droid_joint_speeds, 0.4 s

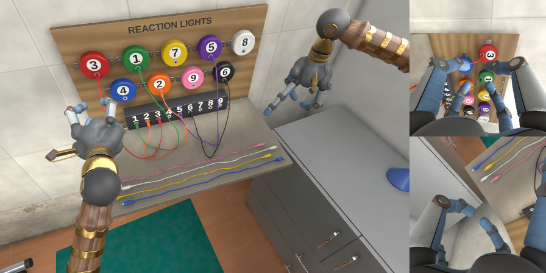R joints 59 86 -83 103 87 -98 33, 674 -373 234, 0 0 -100, 98 18 0, 19, tips 0 -20 163, 146 0 157, 0 19 163, -146 0 157. L joints 78 31 -84 131 0 -54 -104, 760 288 294, 99 0 -15, 11 71 70, 54, tips 0 37 178, 37 0 179, 0 -37 179, -37 0 178. Torso joints 394. Base. Camera 169 184 821, 60 -24 -77, -33 -94 4

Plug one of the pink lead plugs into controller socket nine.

[0.00, 0.00, 0.00, 0.00, 0.00, 0.00, 0.00, 0.90, 0.000, 0.000, 0.000, 0.000, 0.000, 0.000, 0.000, 0.000, 0.000, 0.000, 0.000, 0.000, 0.00, 0.14, 0.08, 0.17, 0.27, -0.39, -0.02, 0.72, 0.000, 0.000, 0.000, 0.000, 0.000, 0.000, 0.000, 0.000, 0.000, 0.000, 0.000, 0.000, 0.000, 0.000, 0.000, 0.000]
